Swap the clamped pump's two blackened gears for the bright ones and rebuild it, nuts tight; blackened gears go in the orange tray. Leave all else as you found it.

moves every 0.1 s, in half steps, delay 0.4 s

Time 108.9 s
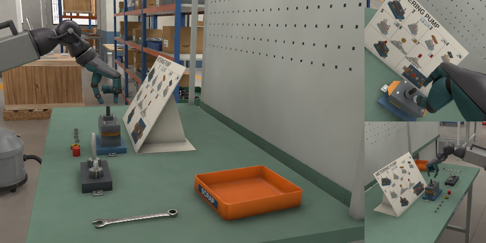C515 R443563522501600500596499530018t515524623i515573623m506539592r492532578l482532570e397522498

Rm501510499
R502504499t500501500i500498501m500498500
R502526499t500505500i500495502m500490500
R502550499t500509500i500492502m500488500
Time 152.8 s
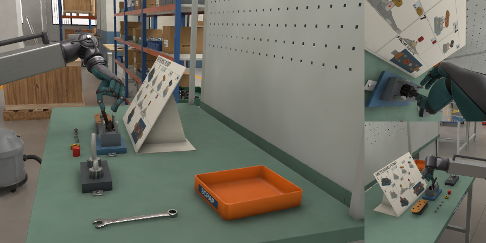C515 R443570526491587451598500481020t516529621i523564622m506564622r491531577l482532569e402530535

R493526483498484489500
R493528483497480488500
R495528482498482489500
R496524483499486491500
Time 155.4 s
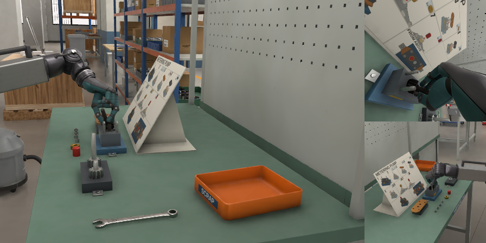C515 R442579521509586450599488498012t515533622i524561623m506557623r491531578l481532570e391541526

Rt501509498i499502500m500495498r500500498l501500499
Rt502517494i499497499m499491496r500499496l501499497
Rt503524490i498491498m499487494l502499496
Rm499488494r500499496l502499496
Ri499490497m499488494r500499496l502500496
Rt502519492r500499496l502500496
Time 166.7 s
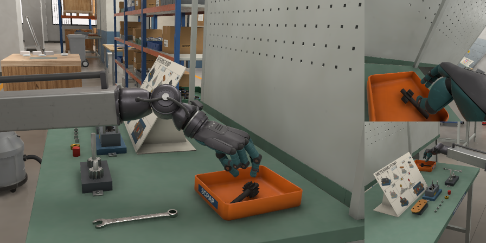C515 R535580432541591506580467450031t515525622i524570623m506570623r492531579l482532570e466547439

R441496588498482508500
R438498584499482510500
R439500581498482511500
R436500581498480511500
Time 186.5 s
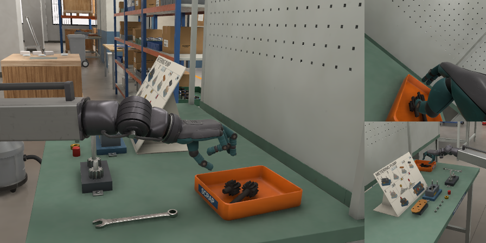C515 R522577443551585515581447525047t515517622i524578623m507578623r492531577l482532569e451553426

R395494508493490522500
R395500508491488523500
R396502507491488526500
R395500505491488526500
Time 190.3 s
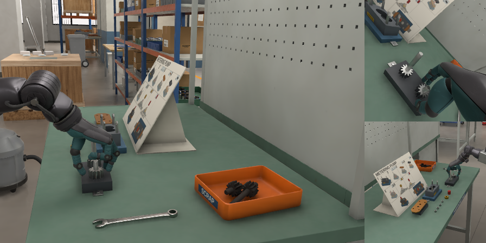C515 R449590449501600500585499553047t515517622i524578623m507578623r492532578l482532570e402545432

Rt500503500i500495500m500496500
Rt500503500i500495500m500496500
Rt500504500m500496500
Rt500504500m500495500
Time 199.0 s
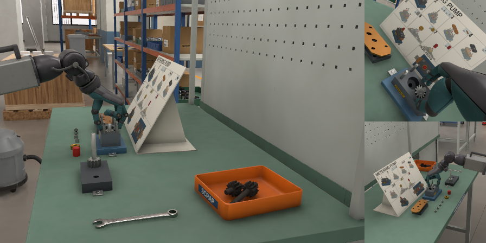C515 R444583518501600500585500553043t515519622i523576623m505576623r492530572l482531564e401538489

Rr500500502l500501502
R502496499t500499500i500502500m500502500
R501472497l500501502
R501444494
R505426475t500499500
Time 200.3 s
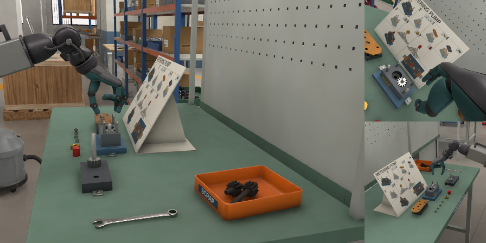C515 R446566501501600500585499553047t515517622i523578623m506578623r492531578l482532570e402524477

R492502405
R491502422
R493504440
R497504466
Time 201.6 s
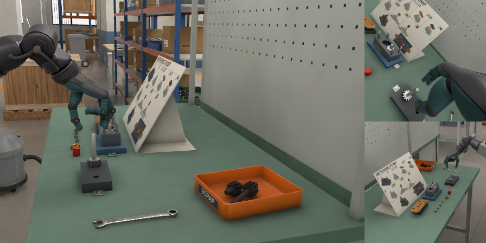C515 R444567464501600500585500553047t515517622i523578623m506578623r492531578l482532570e399525444

R501560502
R501566497
R501564497
R502550499
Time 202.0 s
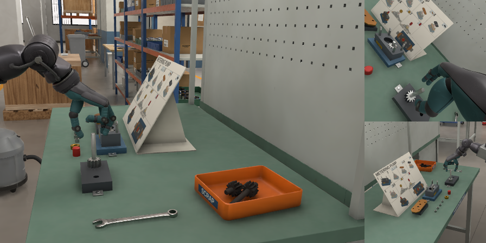C515 R444574466501600499585499553047t515517622i523578623m506578623r492531578l482532570e398530445

R502532499
R502516499
hold
hold
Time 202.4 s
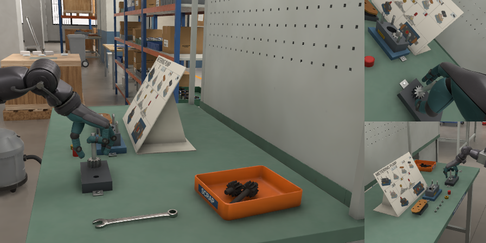C515 R444587466501600499585499553047t515517622i523578623m506578623r492531578l482532570e397541446

R501500497
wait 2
Rt500503500i500496500m500497500
Rt500505500i500495500m500495500
Ri500494500m500495500
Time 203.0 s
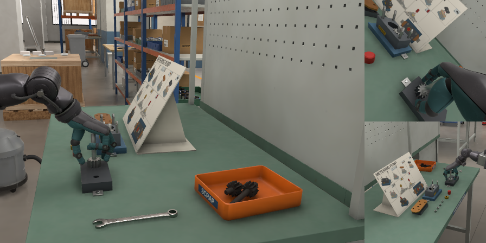C515 R444590466501600499585499553047t515517622i523578623m506578623r492531578l482532570e397545446

Rt500504500i500493500m500495500
Rt500503500i500493500m500495500
Rt500503500i500493500m500495500
Rt500504500i500498500m500495500
Rt500504500m500498500
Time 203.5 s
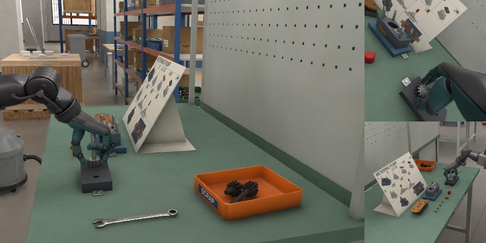C515 R444590466501600499585499553037t515521622i523573623m506574623r492531578l482532570e397545445

Rt500501500i500497500
Rt501511497i499488498m500494498r500499498l501500499
Rt502522492i498483496m500488495r500499496l502499496
Rt503525491i498484496m499486495
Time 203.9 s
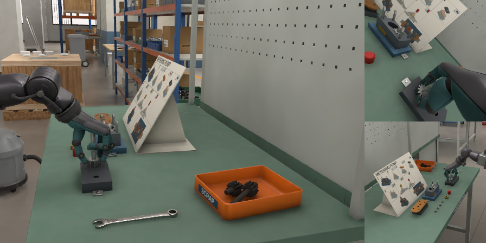C515 R444590466501600499585499553030t515524622i524568624m506569623r492531578l482532570e397545446

Rt502520493i498487497m500489496r500499496l502499496
Rr500499496l502499496
Rt503520493i497487497r500499496l501499496
Rt503521493r500499496l501499496
Rt503521492i497486496r500499496l501500497
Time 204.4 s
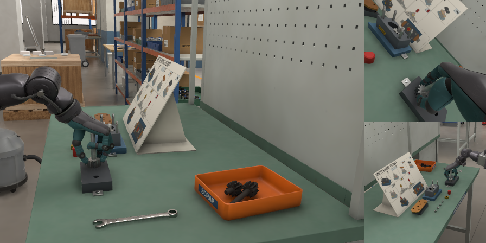C515 R444590466501600499585499553025t515526622i524565623m506568622r492530575l483531567e397545446

R500498500t503522492i497486496m500490496r500499496l501500497
R500494500t503523491i497485496r500499496
R502490499m500489496r500499496l500501498
R502490499t503524491i497484496r500500496
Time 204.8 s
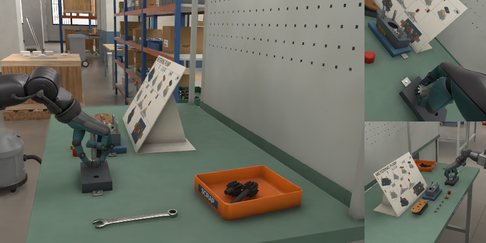C515 R444590466501600499585499553024t515526622i524565623m506566622r492529571l484530562e397545445

R501480497l500501499
R501460497i497483495m500488495l500501499
R503434501499502503500t504525490r499500497
R504408509499504506500t504527489i496482495m500487495
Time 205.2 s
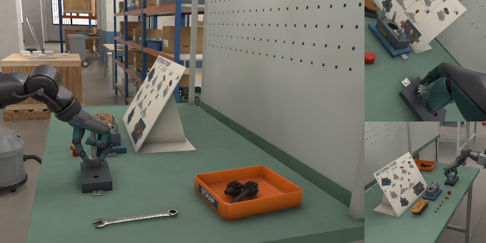C515 R444589466501600499585499553024t515527621i525565623m506566622r492528567l484530558e397544446

R507408532497506507500m500488495
R513426566497506509500r500501498
R515456595495508511500
R513480609496508512500
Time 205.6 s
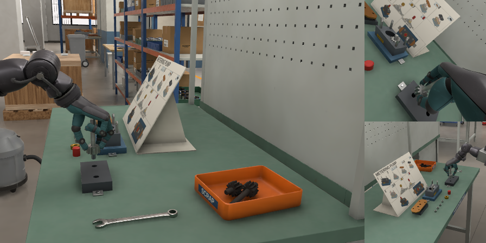C515 R444579466500600499586501552023t515527621i525564623m506566622r492528565l483531557e398537446

R507494618496508512500
R503500620496510512500
R497500622498510511500
R492500621498508508500
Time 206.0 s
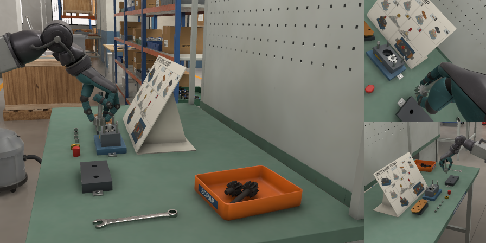C515 R446566479494600496588507548023t515527621i524565623m505566622r492529564l483531556e403522459

R489512613498506508500
R487534595500506507500
R490548564501504504500
R494552528
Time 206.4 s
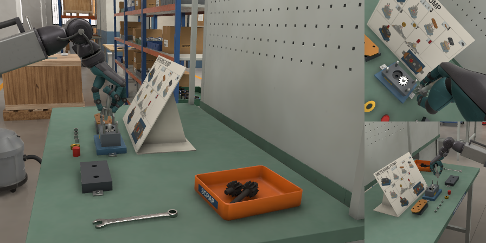C515 R446565508484599494590517540023t515527621i524565623m505566622r492529564l483531556e408520483

R499546503
R501536497
R502522496
hold
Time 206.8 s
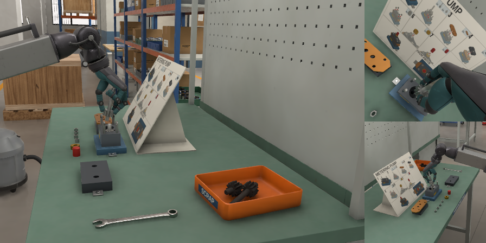C515 R443573526480598493590521537023t515527621i524565623m505566622r492529564l483531556e409524502

R501500497
hold
hold
hold
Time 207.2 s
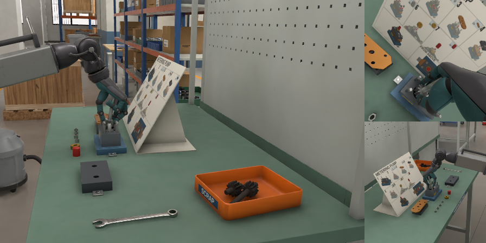C515 R443580526480598493590521537023t515527621i524565623m505566622r492529564l483531556e408531503

R502502499
R502506499499500503500
R501506497
R502504499
R506502498
R510500501502500499500
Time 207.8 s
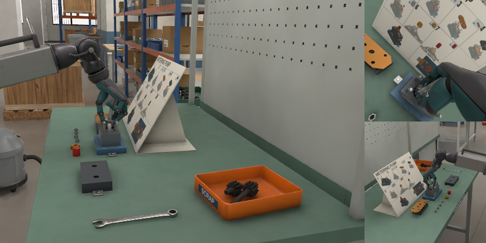C515 R443580526480598493590521537023t515527621i524565623m505566622r492529564l483531556e408531503

R506500498503500493500i497481494
R502500496504498488500
R499500498506490487500i497482495m500490496
R499500503508484487500
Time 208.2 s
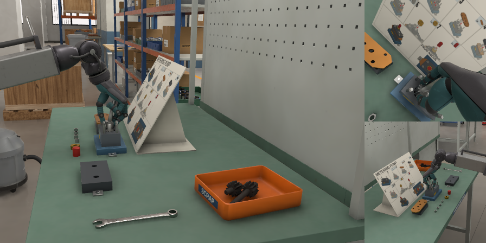C515 R443581526479597493590522537023t515527621i524565623m505566622r492529564l483531556e409532503

R499502498504508485500
R501500494502530484500
R499500498504506488500
R498500501505476489500
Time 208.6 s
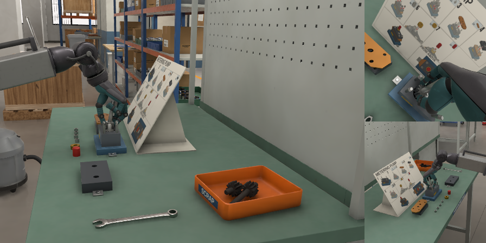C515 R443582526485599495590516540023t515526621i525564623m506565622r492529564l483531556e406534501

R499500498503492491500
R501500494503520491500
R501500497503516493500
R497502499501498497500
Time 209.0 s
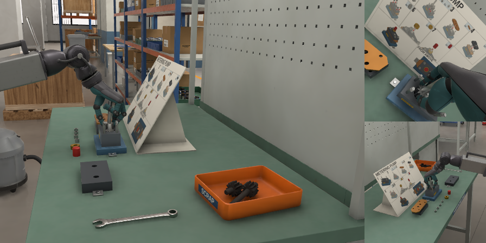C515 R443582526495600498593506536023t514526621i525563623m505565622r492529564l483531556e400536500

R499502498500492500500
hold
hold
hold
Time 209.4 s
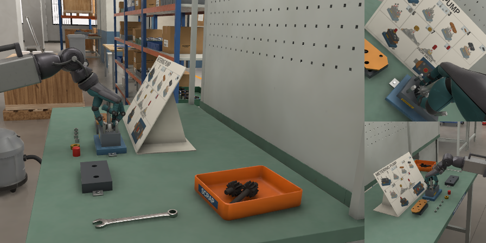C515 R443583526501600500594500534023t514526621i525563623m505565622r492529564l483531556e397538499

R501500497t503515496i498491498m501496499r500500499
Rt501500500i500499500m500500501r500500501l500500501
Rt500499500i500501500m500501500r499500500l499500500
Rr500500499l500500499
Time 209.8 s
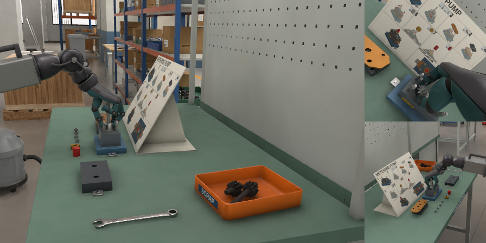C515 R442583526501600500593499537023t514526621i525563623m505565622r492529564l483531556e397538499

Rt500500499i499501500m500501499r500500499l501500500
Rl501500500
Rt500496500i500505500m500505500r500500501l500500501
R502500499t500493501i500512500m500509501r499501505l500499505
Rt501495501i500512500m501509501r499500506l500499508
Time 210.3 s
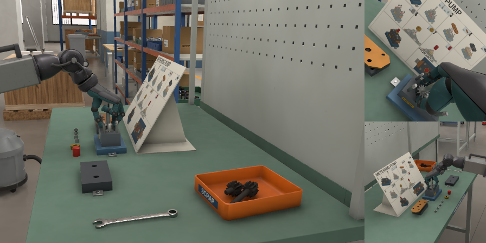C515 R442583526501600500593499537028t514523622i525565623m505567622r492529564l482531556e397538499

Ri499506499m501505500r500499507l500500506
Rr500501508l500501509
Rt500501500r500502506
Rr499502505l500501506
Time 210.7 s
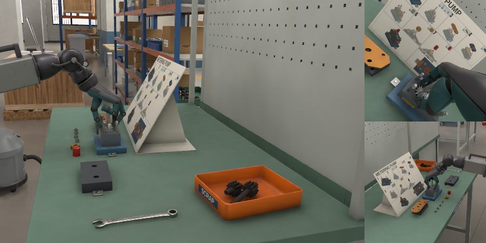C515 R442583526501600500593499537035t514521622i525570624m505571622r492529565l482531557e397538499

hold
Rr500501501l500501502
Rl500501502
hold
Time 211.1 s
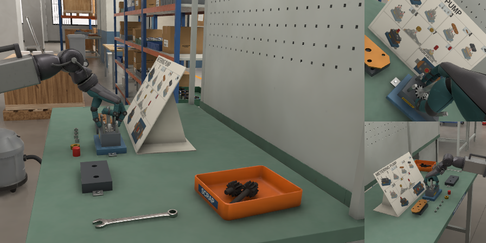C515 R442583526501600500593499537043t515518622i524576623m506576622r492530575l482531567e397538499

R502490499t500496500i500504501m500504501
R501470497t500493500i500508501m500507501
R501446497t500489500i500510500m500510500
R502424499t500489500i500510499m500511500
R499422517
R493436550
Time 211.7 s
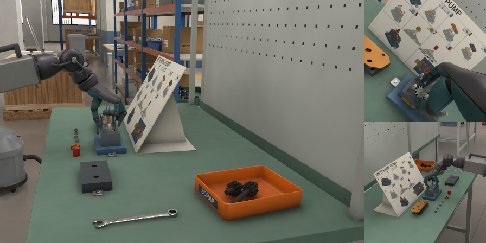C515 R442582526501600500593500537043t515519622i524577623m506577623r492532578l482532570e397538499

R485460582500502500500
R479480598500504500500
R475496603500506500500
R472500605501506502500
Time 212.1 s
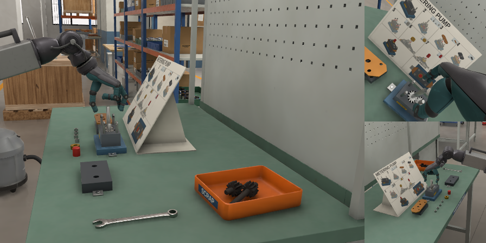C515 R442568527501600500593499537067t515507622i524588623m506589623r492532578l482532570e397526500

R467504606503506501500
R462510602502506499500
R465532588500504500500
R473564564501504502500
